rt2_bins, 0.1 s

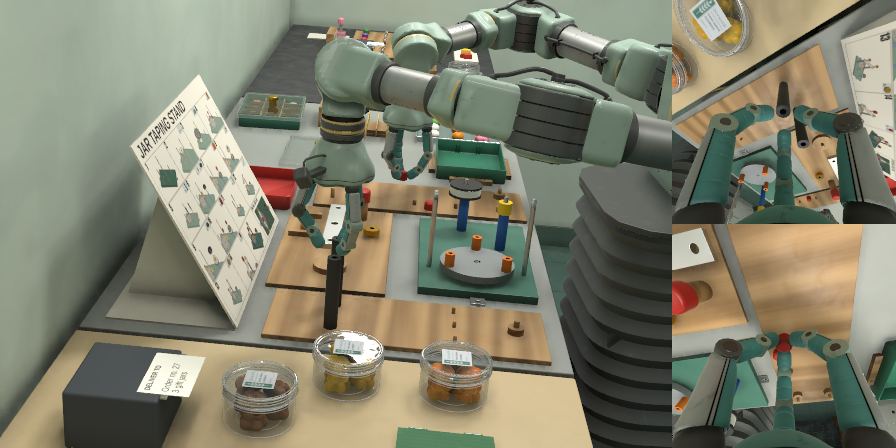R 494 -356 854, 1 0 -100, -71 -71 0, 15, tips 0 -15 146, 14 8 147, -13 8 147. L 626 168 925, 0 0 -100, 100 -5 0, 28, tips 0 22 146, 19 -11 146, -19 -11 146. Base. Camera 652 1430 1462, -2 -93 -38, -100 0 6

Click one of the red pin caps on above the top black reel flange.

0 118 141 136 128 128 141 254 128 129 127 126 128 127 129 127 127 128 128 128 128 128 128 205 128 128 128 128 128 128 128 128 128 128 128 128
